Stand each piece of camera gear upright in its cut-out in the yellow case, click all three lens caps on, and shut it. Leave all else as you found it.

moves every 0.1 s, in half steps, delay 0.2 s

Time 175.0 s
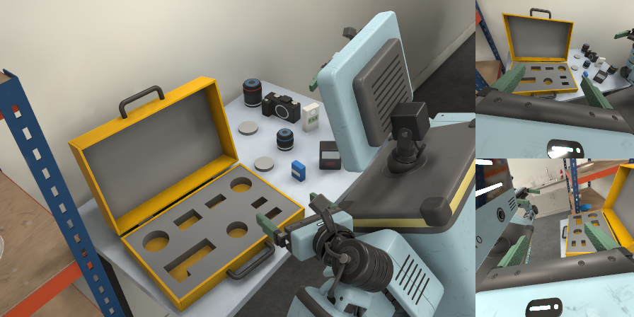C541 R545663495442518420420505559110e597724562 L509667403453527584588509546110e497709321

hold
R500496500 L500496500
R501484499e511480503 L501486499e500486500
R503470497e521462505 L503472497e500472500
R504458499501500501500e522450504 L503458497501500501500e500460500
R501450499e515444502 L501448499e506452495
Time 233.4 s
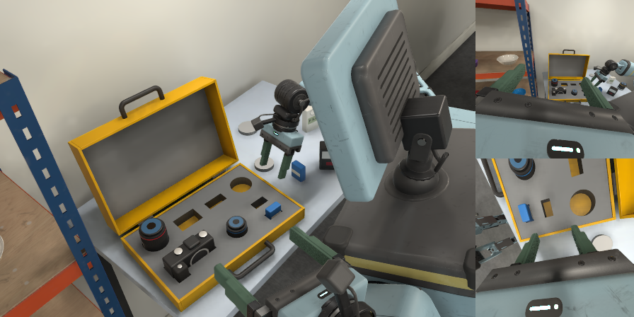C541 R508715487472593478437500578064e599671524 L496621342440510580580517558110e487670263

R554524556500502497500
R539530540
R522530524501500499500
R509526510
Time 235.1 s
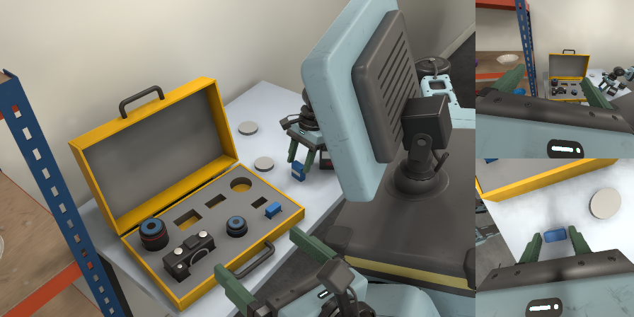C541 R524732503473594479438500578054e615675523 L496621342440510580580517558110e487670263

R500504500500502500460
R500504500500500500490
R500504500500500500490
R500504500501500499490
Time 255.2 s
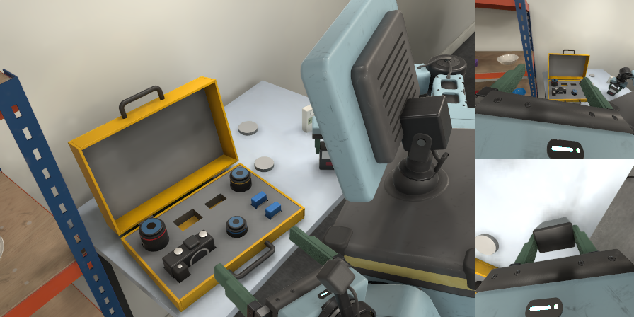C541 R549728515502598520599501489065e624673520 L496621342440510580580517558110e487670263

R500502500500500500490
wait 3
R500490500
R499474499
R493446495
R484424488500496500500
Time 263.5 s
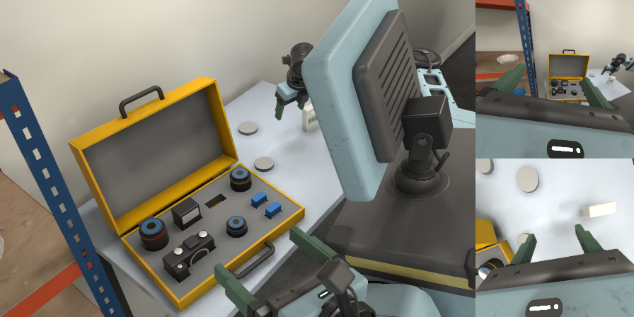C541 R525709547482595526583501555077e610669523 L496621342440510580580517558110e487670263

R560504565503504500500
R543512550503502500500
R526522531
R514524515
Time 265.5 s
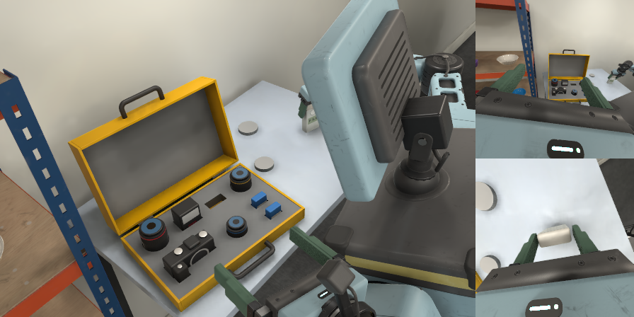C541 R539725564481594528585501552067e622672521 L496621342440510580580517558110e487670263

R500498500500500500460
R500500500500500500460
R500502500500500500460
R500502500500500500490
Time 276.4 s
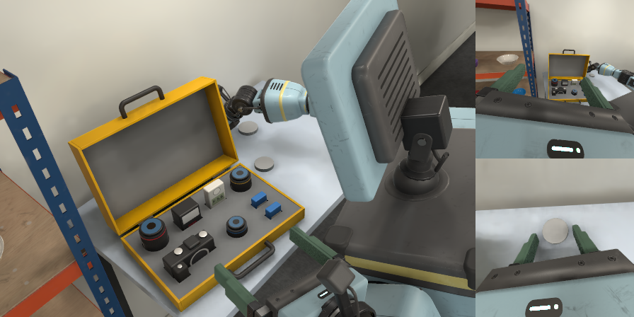C541 R453738566438571534549501587067e554686510 L496621342440510580580517558110e487670263

R494504503500500500497
R500502503500500500497
hold
hold
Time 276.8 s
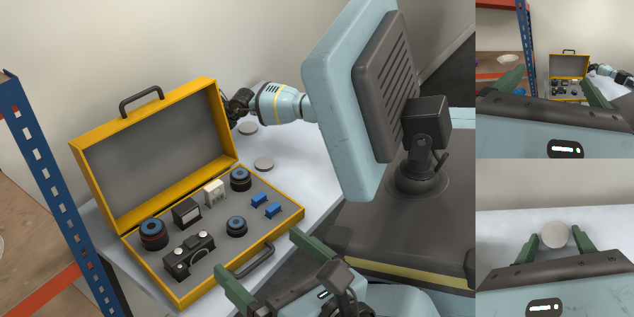C541 R452739567438571534549501587065e550687507 L496621342440510580580517558110e487670263

R499500501500500500460
R499500501500500500460
R500500500500500500460
R499500499500500500490
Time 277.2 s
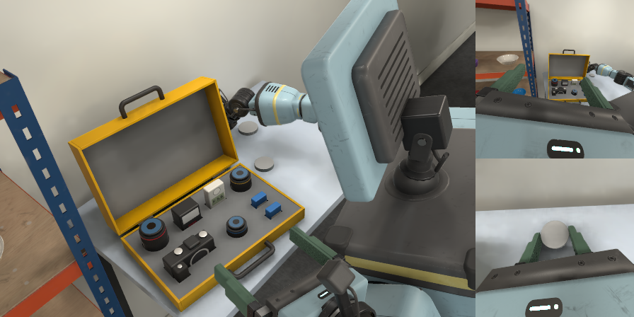C541 R452739567438571534549501587053e549687507 L496621342440510580580517558110e487670263

R500500500500500500490
R500500500500500500490
hold
hold
hold
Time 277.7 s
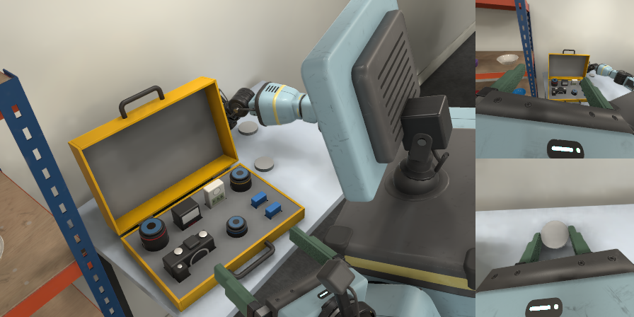C541 R452739567438571534549501587052e549687507 L496621342440510580580517558110e487670263

hold
R507496496
R514486492
R516460494
R510432496
R506410500
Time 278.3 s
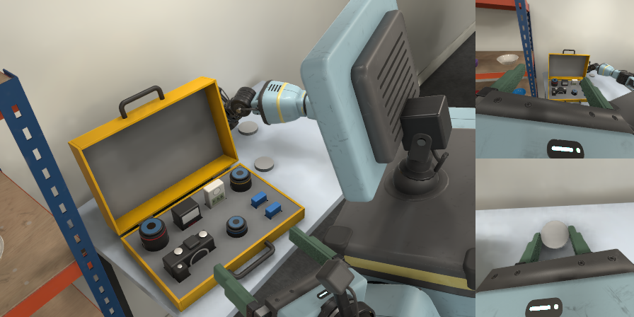C541 R454735566438571534549500587052e555685511 L496621342440510580580517558110e487670263

R511402503
R535424509
R562454508
R573480485500498500500e593482536
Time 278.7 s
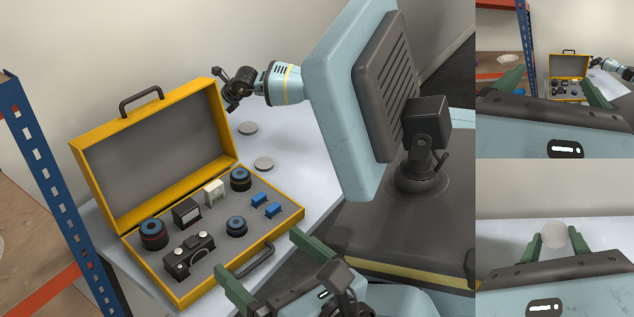C541 R457717566438571534549500587052e562676516 L496621342440510580580517558110e487670263

R571494453500496500500e598486532
R569500431499496499500e595492524
R570504419499496499500e591496517
R569498418499496501500
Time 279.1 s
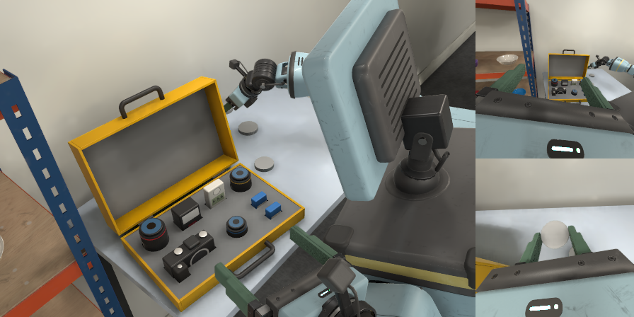C541 R473714558438571533547500588052e583673523 L496621342440510580580517558110e487670264

R571502418497494500500
R570502419
R569502418499496499500
R566502415500496500500
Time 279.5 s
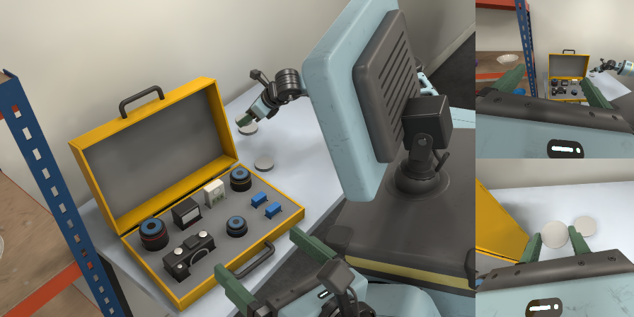C541 R489714540437571531544501590052e601673524 L496621342440510580580517558110e487670264

R564500414500496500500
R553500407499496499500
R537500401499494499500
R514502397500494500500e486496502
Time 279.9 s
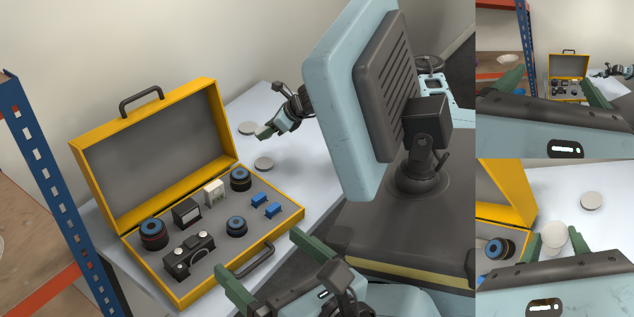C541 R503714521436571529542501591052e613673523 L496621342440510580580517558110e487670264

R496502395500496500500
R476500394500496500500
R462502399499496499500
R453500402500496500500e387504498
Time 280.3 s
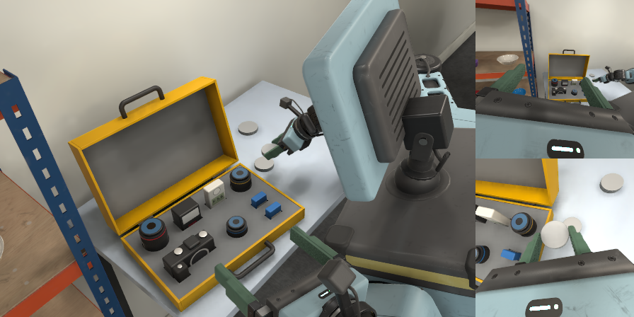C541 R503714499435571527539501592052e604673524 L496621342440510580580517558110e487670264

R453498402500496500500e382502489
R455498400500496500500e381504479
R453500402500496500500e381508471
R453502402500496500500e384506460
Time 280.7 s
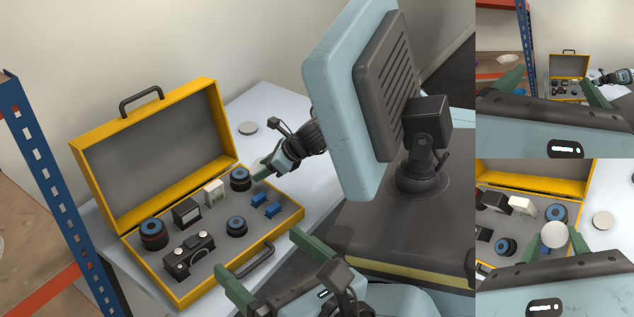C541 R493714477435571525536501593052e579675522 L496621342440510580580517558110e487670263

R455504403500496500500e389508453
R457506412e404508449
R465518424500496500500e421514453
R474520445
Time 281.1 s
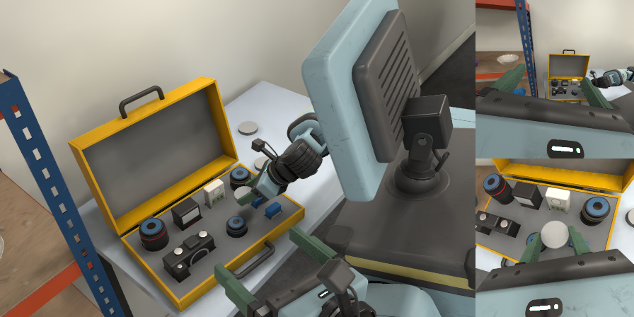C541 R483715457434572524534500594052e555677512 L496621342440510580580517558110e487670263

R484528465
R492520483
R497514494
R499508499
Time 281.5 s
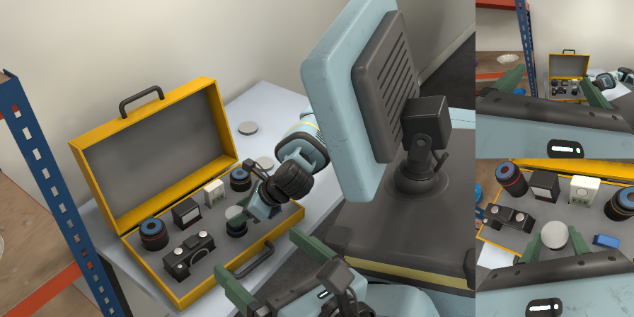C541 R479720448434571523533500594052e547680506 L496621342440510580580517558110e487670263

R500506500
hold
hold
R501504499
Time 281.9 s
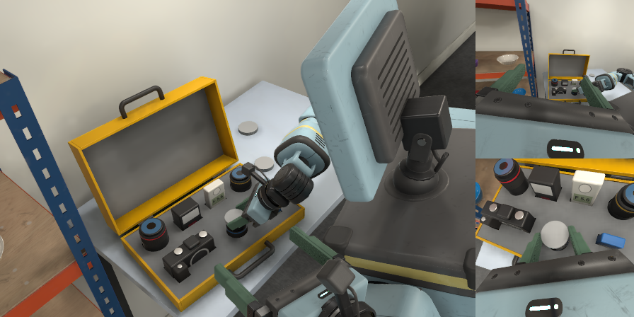C541 R479721448434571523533501594052e547681506 L496621342440510580580517558110e487670263

R501510499
R501514499
R500514500
R500512500499500499500
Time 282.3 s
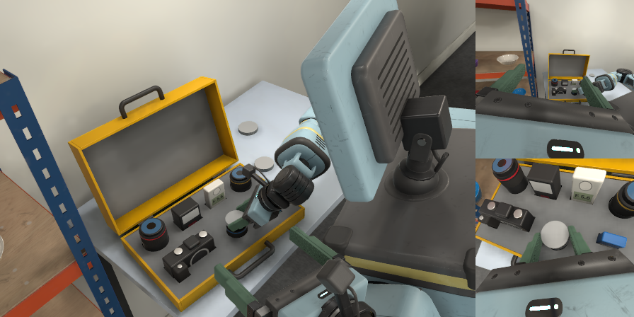C541 R479723448434571523533501595052e547682506 L496621342440510580580517558110e487670263

R500510500
hold
hold
hold
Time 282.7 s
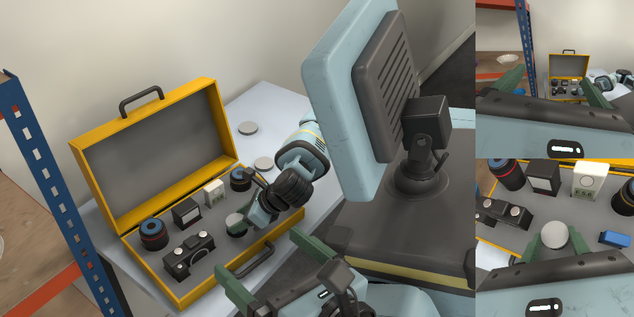C541 R479725448434572522533501595052e547683506 L496621342440510580580517558110e487670263

R501504501500500500510
hold
hold
hold
R500490500
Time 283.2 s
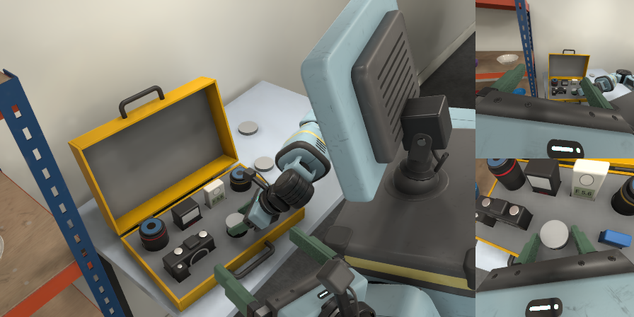C541 R479725448434572522533501595062e547683506 L496621342440510580580517558110e487670263

R500476500
R497470500
R496478501
R494490500
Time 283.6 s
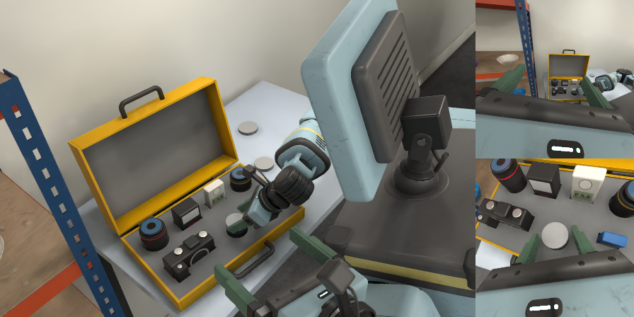C541 R479721448434572522533501594062e547681506 L496621342440510580580517558110e487670263

R497496500
hold
hold
R500502500500500500460
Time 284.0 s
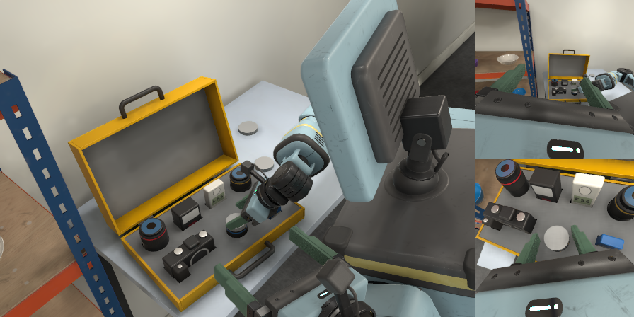C541 R478720448434572522533501595062e546680506 L496621342440510580580517558110e487670263

R500502500500500500460
R500502500500500500467
hold
hold
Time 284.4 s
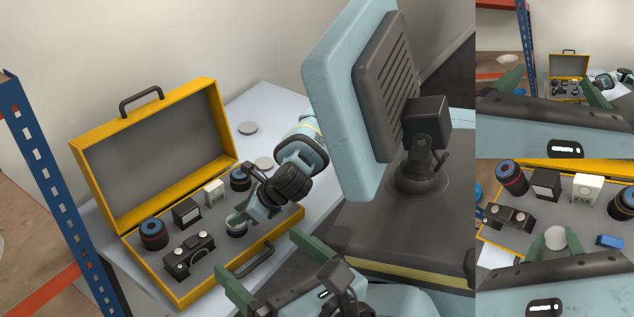C541 R478720448434572522533501595026e547681506 L496621342440510580580517558110e487670263

hold
R500502500
R500504500
R500506500
R500508500
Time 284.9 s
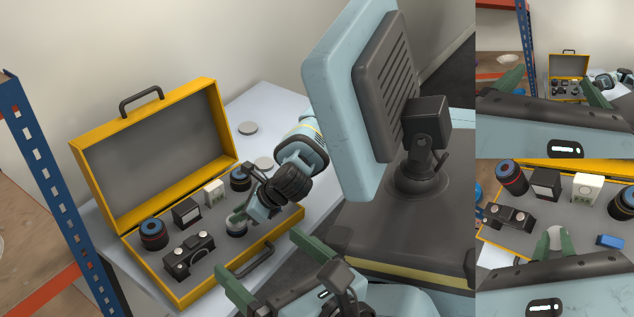C541 R478720448434572522533501595022e547681506 L496621342440510580580517558110e487670263

R500508500e500496500
R500506500
R500506500
hold
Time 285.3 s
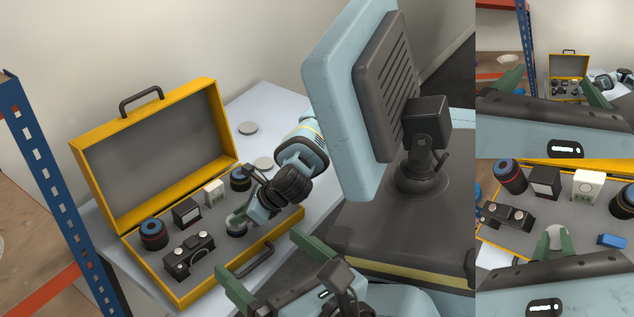C541 R478722448434571522533501595022e547680506 L496621342440510580580517558110e487670263

hold
R500514500
R500522500
R500528500
R500536500
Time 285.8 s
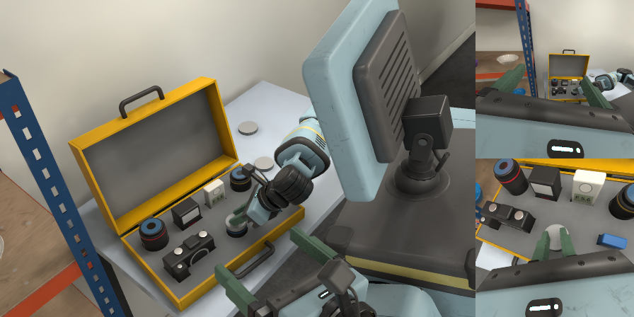C541 R478722448433570523533501594022e547681506 L497621342440510580580517558110e487670264

R500540500
R503542503
hold
hold
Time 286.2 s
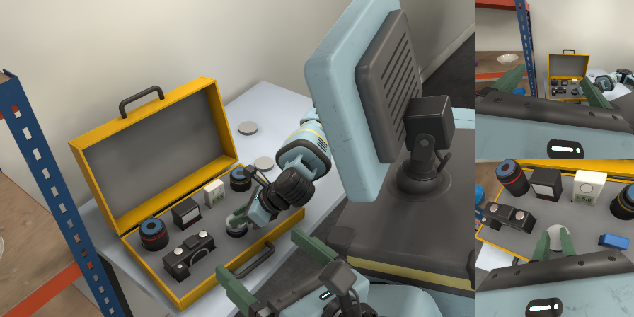C541 R478722447431568523533501595022e547682506 L497621342440510580580517558110e487670264

R503526503
R501514504
R500508503
R500504503
hold
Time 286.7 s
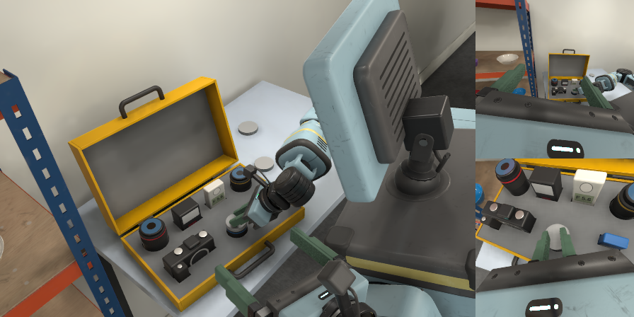C541 R478722448432570523532501595022e547682506 L496622342440510580580517558110e487670263

hold
hold
hold
R501492504
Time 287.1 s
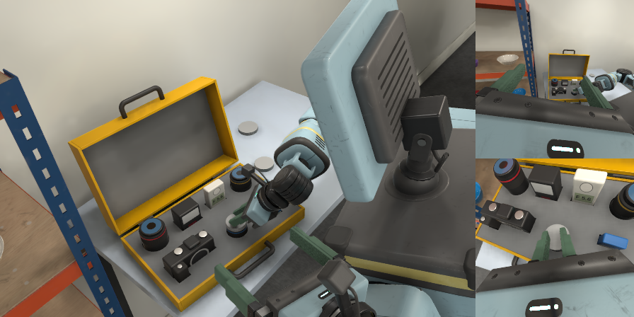C541 R478722448433571522532501595022e547681506 L496621342440510580580517558110e487670263

R502478509500500497500
R506462527499502496500
R512456549496506493540e534464528
R521462573496510490540e555466539
